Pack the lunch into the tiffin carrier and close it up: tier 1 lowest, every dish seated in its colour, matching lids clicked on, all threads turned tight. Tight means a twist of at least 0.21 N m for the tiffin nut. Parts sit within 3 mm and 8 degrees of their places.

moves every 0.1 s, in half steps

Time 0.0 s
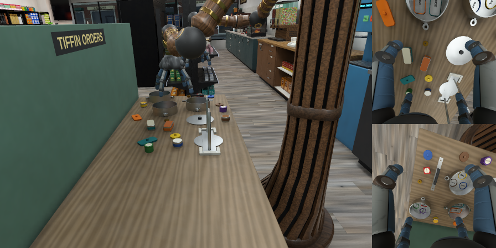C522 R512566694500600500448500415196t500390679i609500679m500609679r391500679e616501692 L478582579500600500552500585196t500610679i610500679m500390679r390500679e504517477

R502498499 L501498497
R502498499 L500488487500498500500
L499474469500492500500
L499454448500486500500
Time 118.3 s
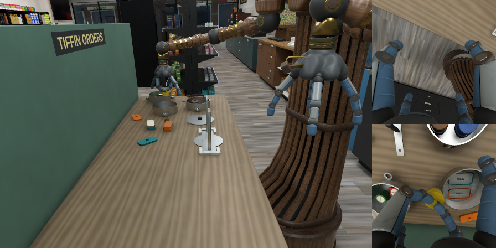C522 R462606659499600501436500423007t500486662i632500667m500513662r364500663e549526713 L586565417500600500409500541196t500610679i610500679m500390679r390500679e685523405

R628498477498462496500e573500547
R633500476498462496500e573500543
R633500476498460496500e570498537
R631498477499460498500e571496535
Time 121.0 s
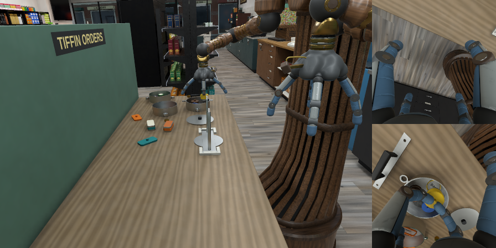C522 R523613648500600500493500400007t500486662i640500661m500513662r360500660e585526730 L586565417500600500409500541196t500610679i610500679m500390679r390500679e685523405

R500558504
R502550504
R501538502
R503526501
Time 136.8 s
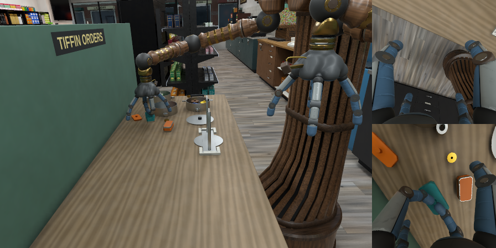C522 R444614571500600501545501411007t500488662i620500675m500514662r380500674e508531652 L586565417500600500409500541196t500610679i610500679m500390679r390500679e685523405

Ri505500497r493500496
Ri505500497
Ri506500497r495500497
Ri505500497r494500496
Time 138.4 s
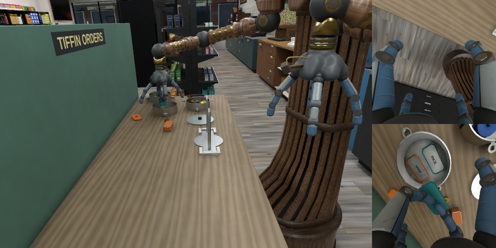C522 R460606615499600500539500408007t500488662i628500670m500514662r369500668e527528691 L586565417500600500409500541196t500610679i610500679m500390679r390500679e685523405

R540498604501506497500e559500568
R532498589e553498556
R525502568500502500500
R519502549502502499500
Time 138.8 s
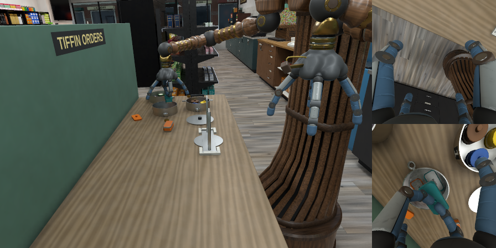C522 R466607633499600500536500407007t500488662i628500670m500514662r369500668e540528705 L586565417500600500409500541196t500610679i610500679m500390679r390500679e685523405

R511500526
hold
hold
hold
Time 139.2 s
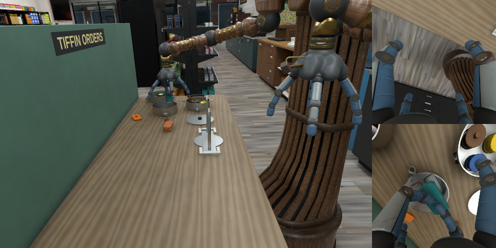C522 R467607634500600501536501407007t500488662i628500670m500514662r369500668e541528707 L585565417500600500409500541196t500610679i610500679m500390679r390500679e685523405

hold
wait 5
Ri504500497r495500496
hold
Ri505500497r495500496
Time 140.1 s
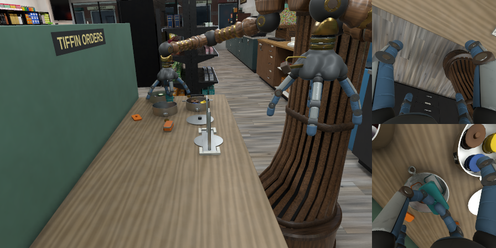C522 R467607634500600501536501407007t500488662i631500668m500514662r366500665e541528707 L586565417500600500409500541196t500610679i610500679m500390679r390500679e685523405

Ri505500496r494500496
Rr495500496
Ri504500497
Ri505500496
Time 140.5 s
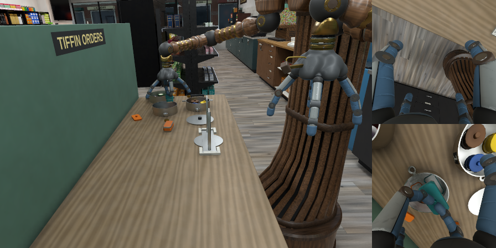C522 R467607634500600501536501407007t500488662i636500664m500514662r360500661e541528707 L586565417500600500409500541196t500610679i610500679m500390679r390500679e685523405

hold
hold
R500516500498500501500
R500538500
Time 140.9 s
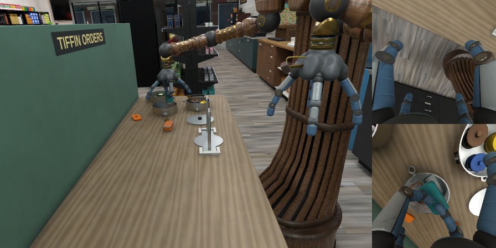C522 R467610634500600500536500407007t500488662i639500661m500514662r361500661e542529706 L586565417500600500409500541196t500610679i610500679m500390679r390500679e685523405

R503554501498500501500
R503556501498500501500e503528494
R503550501498500501500e503524494
R501536502e501520493
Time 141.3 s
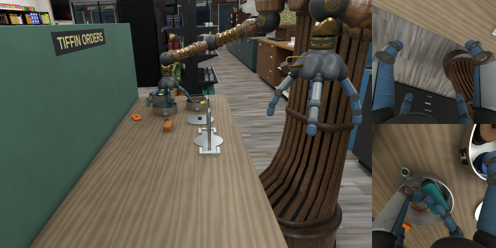C522 R467621634500600499536499407007t500488662i639500661m500514662r361500661e543536705 L585565417500600500409500541196t500610679i610500679m500390679r390500679e685523405

R501526502e503514496
R502518499
R503508501
hold
hold
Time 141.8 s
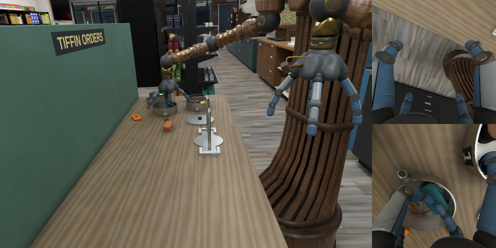C522 R467625634499600499536499407009t500487662i639500661m500515662r361500661e543538705 L586565417500600500409500541196t500610679i610500679m500390679r390500679e685523405

hold
Rt500503497m500494496
Rt500500501m500499500r500501500
Rt500499500m500501500r500501500
Rt500498500m500502500r500499500
Rt500498499m500502499r500499500
Rt500497500m500502500
Rm500502500
Rt500498500
Rt500498500
hold
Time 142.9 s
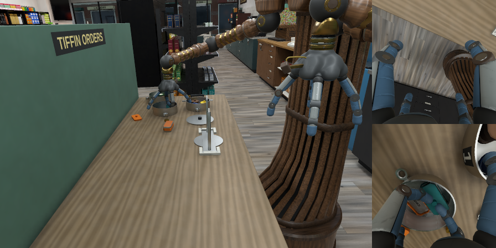C522 R467625634499600499536499407016t500483661i639500661m500518662r361500661e543538705 L586565417500600500409500541196t500610679i610500679m500390679r390500679e685523405

Rt500500501
Rt500501500
hold
R502490499m500499500
R500472500
R497452499500498500500t500499501i503500499m500500501r497500499
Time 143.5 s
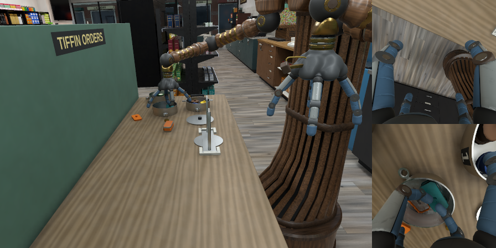C522 R466621634499600499536500407015t500483662i640500661m500517662r361500661e543537705 L585565417500600500409500541196t500610679i610500679m500390679r390500679e685523405

R494438497500496500500i501500500r495500498
R482436492500492500500t500498501i501500500m500501501
R466444487500486500500i502500499r498500499e465462480
R452462478500480500500m500501500r499500499e456468469
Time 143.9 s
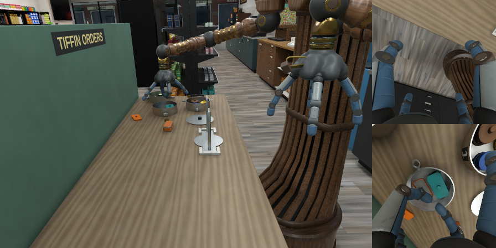C522 R462609632499600499542500409017t500482663i642500660m500518663r355500659e539530704 L586565417500600500409500541196t500610679i610500679m500390679r390500679e685523405

R440480473500474500500i503500499r499500499e449480455
R428498468500470500500i502500498e441490441
R414508462500464500500e435494426
R404514456501460502500e432498412
